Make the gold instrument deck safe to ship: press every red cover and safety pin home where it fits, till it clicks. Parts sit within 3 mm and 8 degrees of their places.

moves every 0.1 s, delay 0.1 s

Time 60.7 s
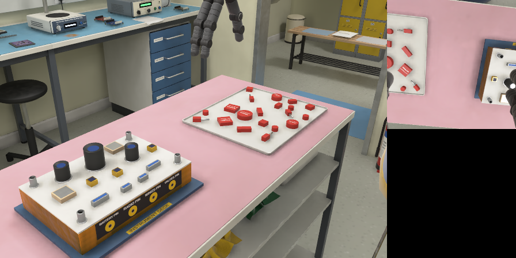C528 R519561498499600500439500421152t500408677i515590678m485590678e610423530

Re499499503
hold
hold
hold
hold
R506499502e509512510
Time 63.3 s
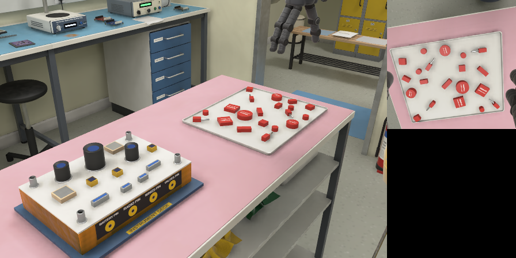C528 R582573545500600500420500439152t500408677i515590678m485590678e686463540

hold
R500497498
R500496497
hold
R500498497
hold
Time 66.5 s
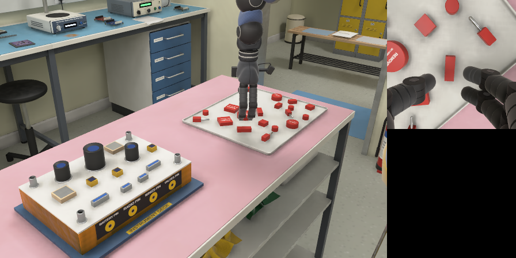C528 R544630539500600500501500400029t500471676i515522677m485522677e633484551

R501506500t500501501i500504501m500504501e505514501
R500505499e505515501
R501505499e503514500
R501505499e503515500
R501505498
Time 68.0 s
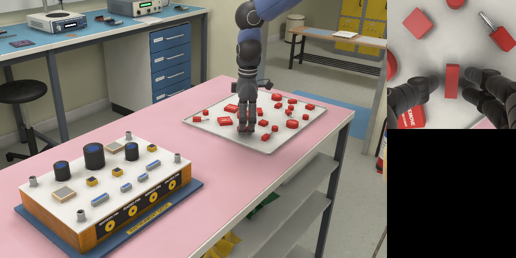C528 R544643540500600501501501400031t500473677i515526678m485526678e634497551

Rt500506500i500495500m500495500
Rt500506500i500495500m500495500
Ri500495500m500495500
Rt500508499i500495500m500495500
Rt500508499i500495500m500495500
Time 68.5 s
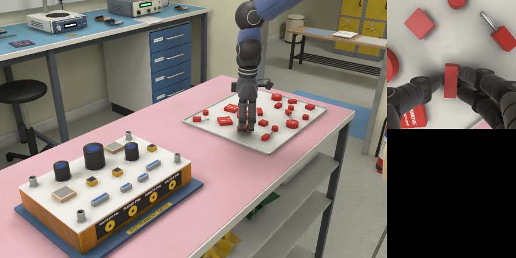C528 R544643540500600502501502400019t500475678i515517678m485517678e633497551

Rt500508499i500495500m500495500
Rt500503499i500499500m500499500
Rt500512495i500494497m500494497
Rt500521491i500487494m500488494
Rt500528487i500482492m500483492
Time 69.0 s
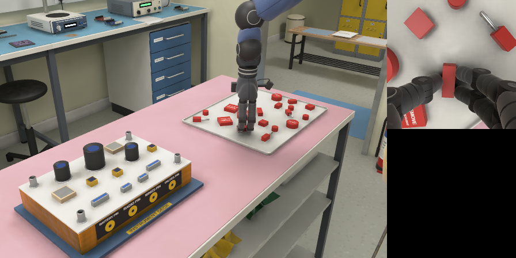C528 R544643540500600502501502400013t500478677i515514678m485514678e633497551

R501500497t500526488
Rt500525489
Rm500483493
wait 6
R501492497
R499484495
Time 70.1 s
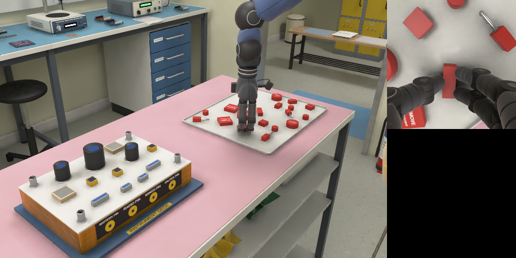C528 R544643540500600501501501400011t500480676i515514678m485514677e634496551

R491476487500497500500
R483473477500495500500
R473472465500493499500e473489499
R466474456499492499500
R463477453499491499500e457491496
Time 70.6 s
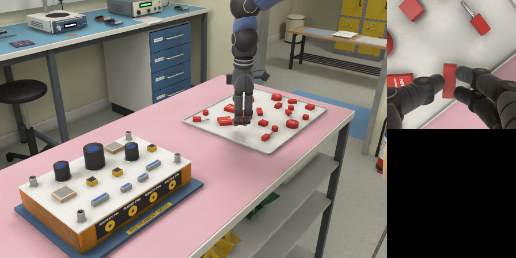C528 R536631528500600501510501400011t500480676i515514678m485514678e624491550

R462479451499490500500e455490494
R462481450500490500500
R462482450500490500500
R461485449499490500500e450498487
R461485449499490499500e447495484
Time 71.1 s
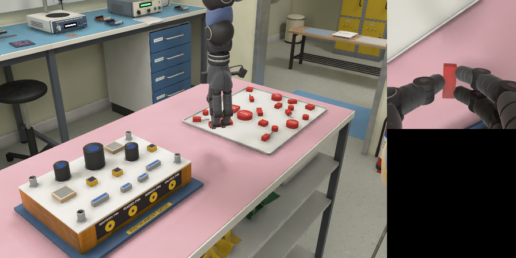C528 R517622505500600500526500403011t500480676i515514678m485514678e603488547

R461486449499490499500e448495482
R461487449499490500500e449497479
R462488449499490500500e450497477
R461488449499490500500
R461491448500490500500
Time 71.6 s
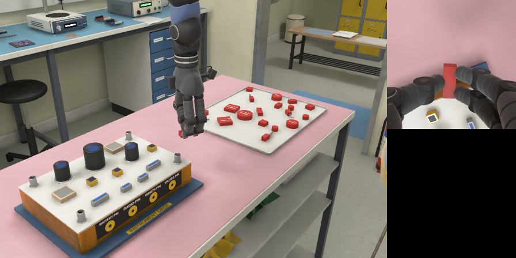C528 R493615475501600499545498411011t500480676i515514678m485514678e568484533

R461491449500490501500
R460492448499489501500e453498467
R461493449499490500500
R461494447500490500500
R461497448500490500500t500523490i500482491m500482492
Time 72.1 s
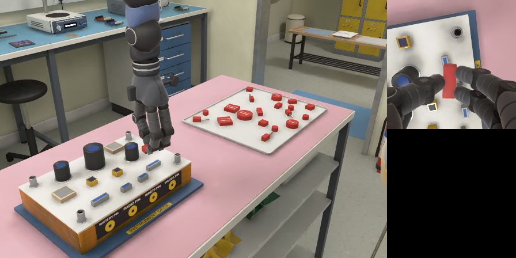C528 R474611451501600498560497420011t500480676i515514678m485514678e547483518

R461499449500490500500e458503457
R463502451500490501500e461504455
R469506459500492501500e469507462
R476511468499494501500e477509469
R487514481500496501500e486512481
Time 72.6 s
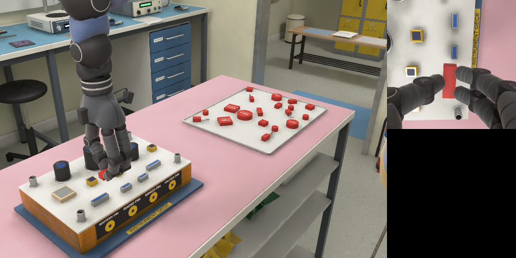C528 R454612425503600498573497432011t500480676i515513677m485514678e525485494

R495513492500498501500
R499508498
hold
R501499499
hold
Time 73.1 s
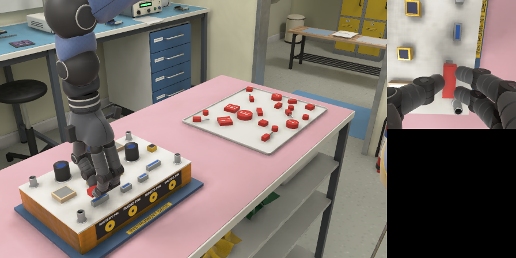C528 R450618421502600498576497435011t500480676i515513677m485514678e521489489

hold
hold
hold
R501500499
hold
hold
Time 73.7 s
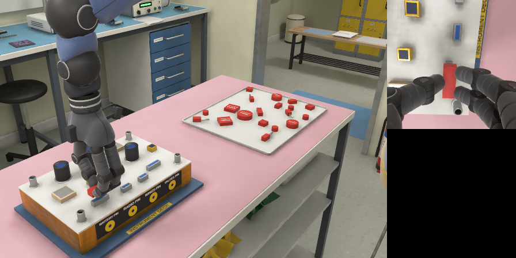C528 R450618421502600498576497435011t500480676i515513677m485514678e521489489

R500498499
hold
R500502499501500499500
R499508499502501498500
R499510498
R499506498
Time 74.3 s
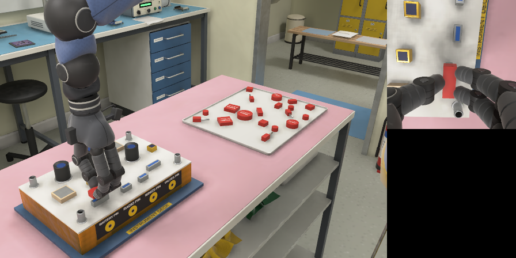C528 R450620421504600499575497434011t500480676i515513677m485514678e520491487

R500502499
R501502499
R501504499
R500505498
R500505498
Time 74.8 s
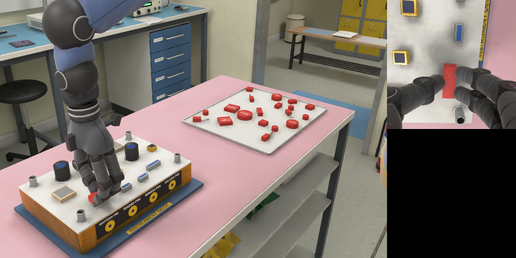C528 R450623421504600499575497434011t500480676i515514677m485514677e520492487

R500506499
R500506499
R501505499
R501505499
hold
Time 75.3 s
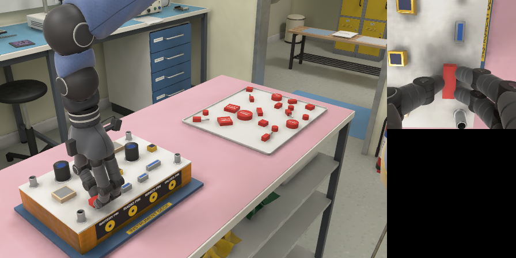C528 R450625421504600499575497434011t500480676i515513677m485514677e519494486

R500501499
R500497499
R500495499
R500495499t500523491i500482492m500481491
hold
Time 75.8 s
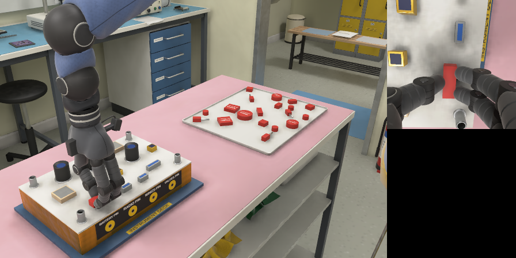C528 R450625421504600499575497434011t500480676i515514677m485514677e520494487

hold
R500497499t500512495i500490496m500490496
Rt500500499i500499500m500499500
R500498499t500498500i500501500m500501500
Rt500497500i500502500m500502500
Rt500497499i500503499m500503499
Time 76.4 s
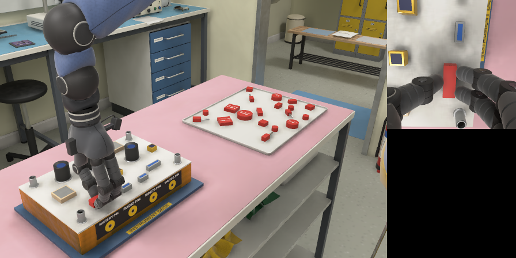C528 R450625421504600499575497434017t500477677i515516678m485516678e520494487

R500497499t500493499i500510499m500510499
R501490499t500489500i500516500m500516500
R503484502t500492501
R510480512500498500500
R520481523500496500500t500499500m500503500
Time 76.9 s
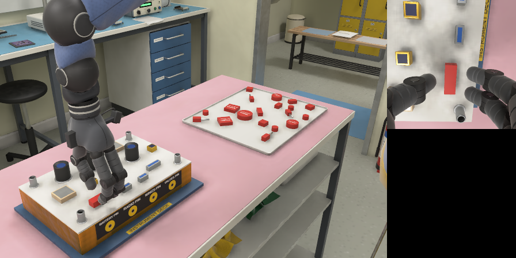C528 R451619423503600500576497435042t500467677i515532678m485532678e522490490

R528483536500495500500e525481533
R534486545500494500500
R537489549500494500500
R538492551500494500500
R538494550500493499500e541489539
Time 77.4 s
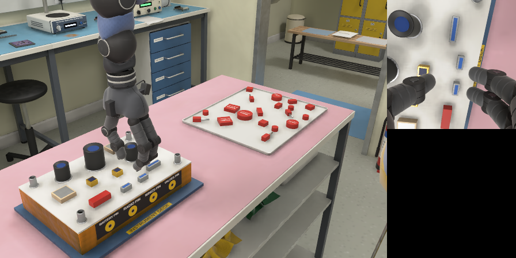C528 R469612447502600500582498443043t500467677i515533678m485533678e540481512

R538495550500493499500e542488536
R537496549500493500500e544490534
R538499550500493500500e547494533
R538497551500494500500e549492531
R539499551500494499500
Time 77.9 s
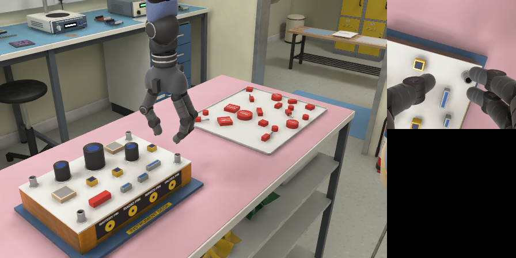C528 R490611475502600500589499455043t500466677i515533678m485533678e566475530

R538499550500493500500
R537500550500493500500
R537501550500493500500e550498521
R538502550501494500500e549496518
R537502549501494500500e549497516
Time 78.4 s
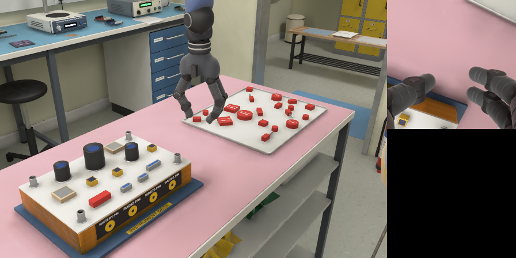C528 R510612503501600500594499466043t500466677i515533678m485533678e594472543

R538502549500493500500e550501514
R538503550500493500500e550500512
R538504550500494500500e549505510
R536505549500494500500e553523510
R537507549500493500500e556532509
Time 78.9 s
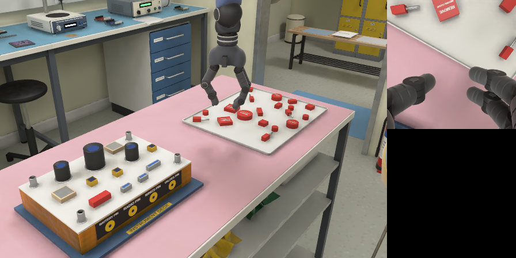C528 R530615531500600500598499478043t500466677i515533678m485533678e622476549

R539508550501493500500e549524505
R537508550501494500500e540512502
R537511549501494500500e534506500
R536512548501494501500e530506499
R535515546500494501500e526509499
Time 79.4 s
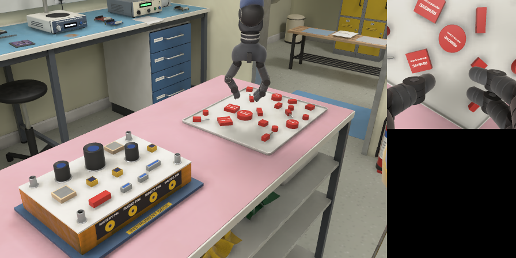C528 R551621558500600500600500491043t500466677i515533678m485533678e645482551

R533517544500494500500e522511500
R528522535501495500500e516519500
R520523525501497500500e509522500
R510521512
R503515503
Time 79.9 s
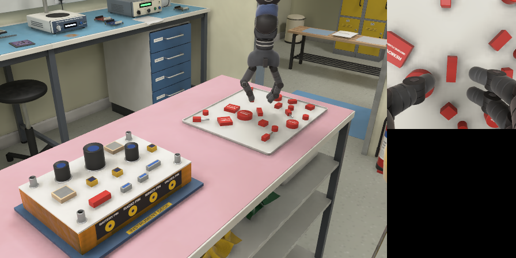C528 R563632576500600499600500498043t500466677i515533678m485533678e652489550

R500507499
hold
R500498498
hold
Rt500504500i500496500m500496500
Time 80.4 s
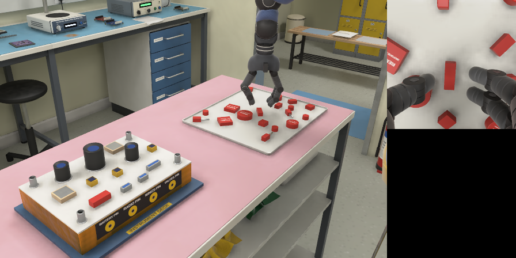C528 R564635576500600499600500498043t500466677i515533678m485533678e652491550

R499505499501499501500t500505500
R498511500t500505500i500495500m500496500
R499515500t500505500i500496500m500496500
R500515499t500505500i500496500m500496500
R500510498t500505500i500496500m500496500
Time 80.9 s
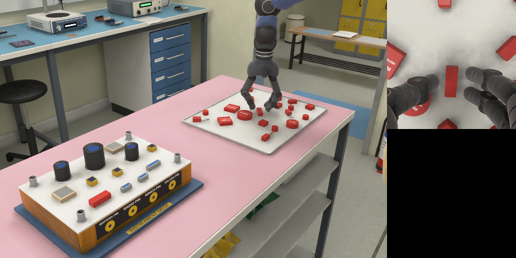C528 R563642577500600500600500499030t500474677i515527678m485527678e650494550

R501505498t500505500i500496500m500496500
Rt500505500i500496500m500496500
Rt500505500i500496500m500496500
Rt500505500i500496500m500496500
Rt500506499i500496500m500496500
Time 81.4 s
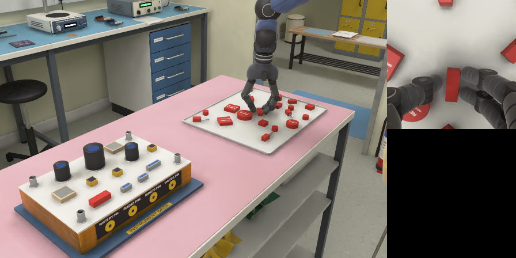C528 R563643576499600500600501499020t500478677i515521678m485521678e650495550

R502501499t500506499i500496500m500496500
Rt500507499i500496500m500496500
Rt500501499i500495500m500496500
Rt500506498i500497499m500497499
Rt500515494i500491496m500491496
Rt500524490i500486494m500486494
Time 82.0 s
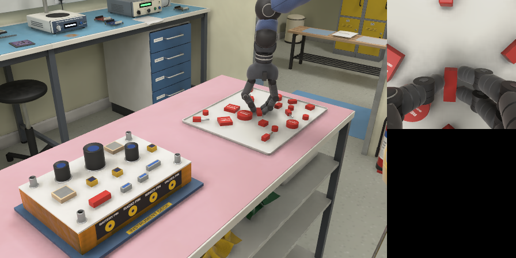C528 R563643577498600500600502499014t500480677i515516678m485517678e650495550

Rt500525488i500484493m500484493
hold
R502499498t500524489
R502492498
R500485496500501499500i500483493
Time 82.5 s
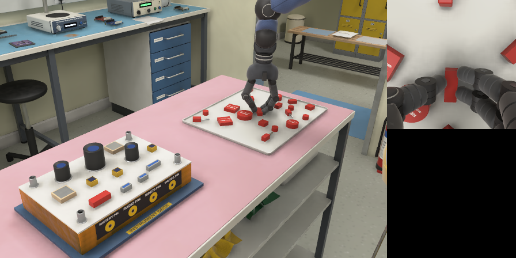C528 R563643577499600500600501499011t500482676i515516677m485517677e650495550

R492477488500502499500
R484474477500504499500
R476473465500505500500e487490502
R470474457500507500500
R467477453500508499500
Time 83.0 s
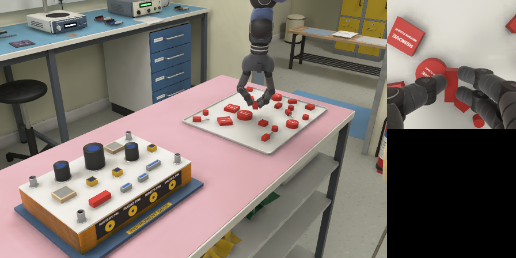C528 R553630563499600501600501491011t500483676i515516677m485517677e647489551

R465480451500508499500
R464483449500508500500e468497501
R465484449499508500500
R464484449499508500500
R465486449499508499500e460499498
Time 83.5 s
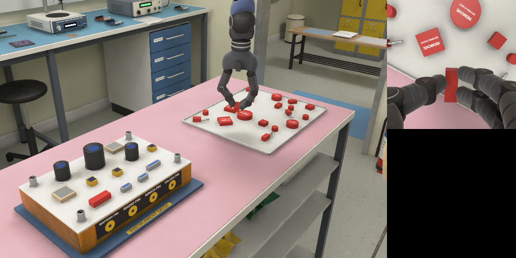C528 R534621537500600501597501476011t500483676i515516677m485517677e630488551

R464487448500509500500e457498496
R463488449500509500500
R464489448499508500500
R464490448499508500500
R465491449500508500500
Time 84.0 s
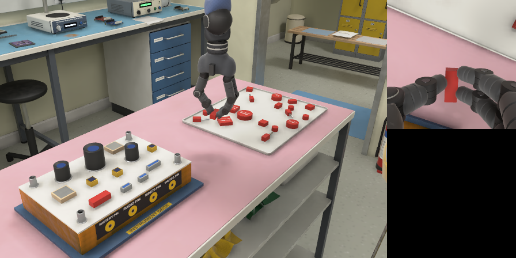C528 R516616512500600500592500462011t500483676i515516677m485517677e611488548

R464492448500508500500
R464493447500509500500
R463494447500509500500
R463496447499508500500e446499478
R464498448499508500500e448498476
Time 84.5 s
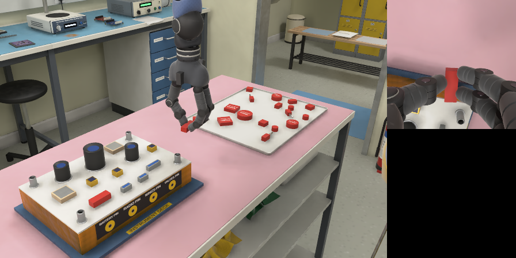C528 R495613482500600500584500446011t500483676i515516677m485517677e578490538

R465499449500508500500e446492472
R467502452500508500500
R472507460500507500500e460501474
R481514469500505500500t500522490m500483493
R488514482
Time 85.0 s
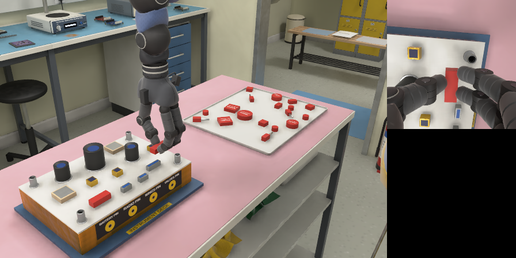C528 R479616460501600500577499436011t500483676i515516677m485517677e556489525

R496513492
R499507498
R501502498500500501500
hold
hold
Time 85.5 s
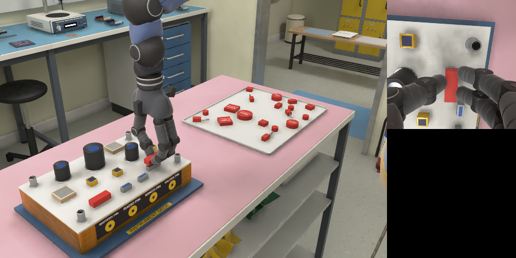C528 R477621457500600500576500435011t500482676i515516677m485517677e551492521

R499501499499501499500
R498503499499501498500
R499504499499501498500
R500504499500500499500
R501504499
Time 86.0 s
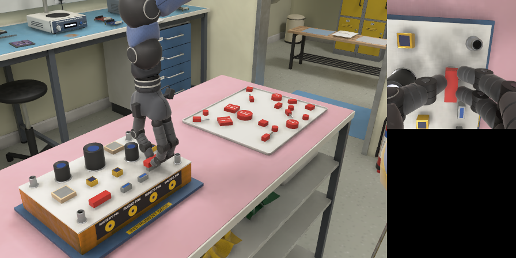C528 R477623457503600498575497434011t500482676i515516677m485517677e551494521

R501504498
R500505498
R500506498
R500505499
R500505499
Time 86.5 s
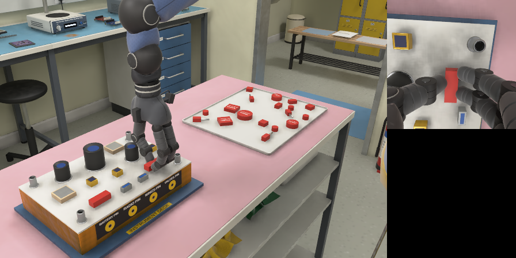C528 R477625457503600499575497434011t500483676i515516677m485517677e550496520

hold
hold
R500500499
R500496498
R500496498
R500496498
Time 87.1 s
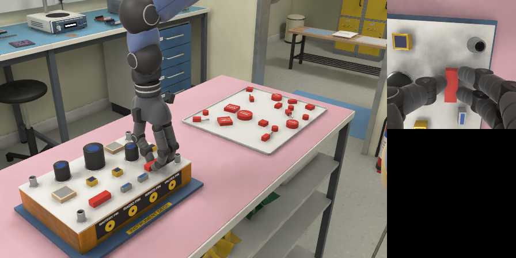C528 R477625457503600499575497434011t500482676i515517678m485517677e550496520

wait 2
R500497498t500511496i500491497m500491497
R500498499t500501500i500499500m500499500
Rt500499500i500501500m500501500
R500499499t500498500i500503500m500503500
Rt500497499i500503499m500503499
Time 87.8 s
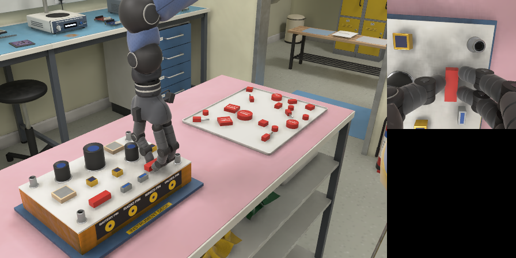C528 R477625457503600499575497434016t500480677i515519678m485519678e550496521

R500497498
R501490499t500498500i500502500
R503484501500501500500t500498500i500502500m500502500
R510481510500502500500m500502501
R519481521500503500500t500498501e523486518
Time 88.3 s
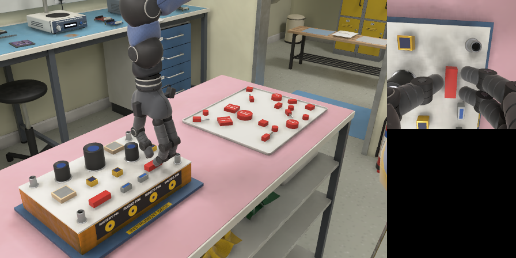C528 R478620459502600499574497433022t500477676i515522678m485522677e553493523

R529484532500504500500i500501501e535486525
R536487539500506500500
R540491544500507500500
R540494545500506500500
R540496545500506499500
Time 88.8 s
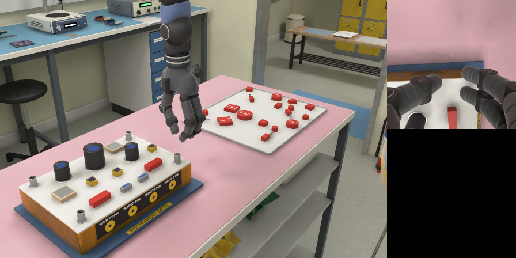C528 R497614481501600498567498426025t500476677i515523678m485523678e578487538

R540497545501507499500
R541498545501507500500e554493519
R541499545500506500500
R540499544500506500500
R541501545501507499500
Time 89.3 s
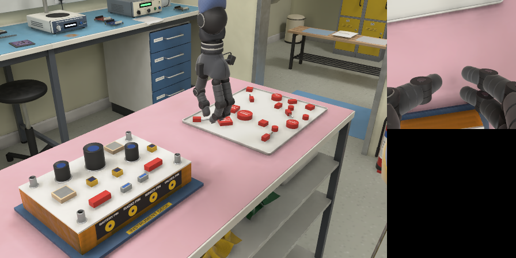C528 R519614506501600498558498418025t500476677i515523678m485523678e609485548

R540500545501507499500e552498509
R540501545501506500500e552500506
R540502545501506500500e551502504
R541502546500507500500e551501502
R540502545500507500500
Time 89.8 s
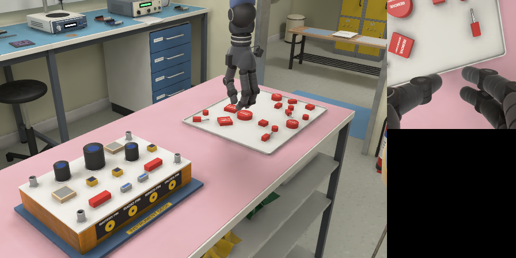C528 R541615532501600498547498412025t500476677i515523678m485523678e637485551

R540503544501506500500
R540504545501506500500
R540505545501506500500e540504496
R540506544501507500500e534501495
R539506544501507500500
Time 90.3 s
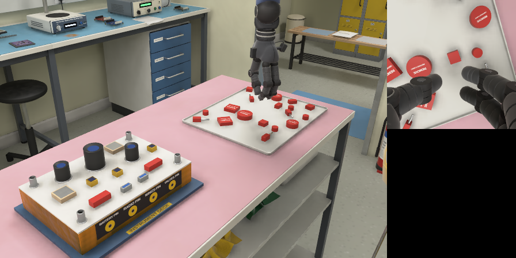C528 R563618557500600498536499407025t500476677i515523678m485523678e660487549

R540506545501506500500
R540507544501506500500
R540509544502507500500
R540510544502507500500
R538512543501506500500e512503497
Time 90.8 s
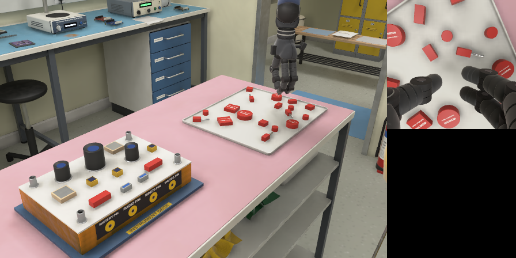C528 R585624582500600499525499403025t500476677i515523678m485523678e675490546

R536514540501506500500
R529515533502505500500
R523517524501503500500
R513516513501502500500
R505513505
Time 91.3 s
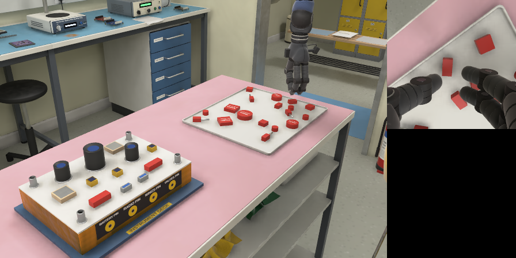C528 R599633598500600499517499401025t500476677i515523678m485523678e678493545

R501506499
hold
R500498498
hold
R500500499t500497500i500503500m500503500
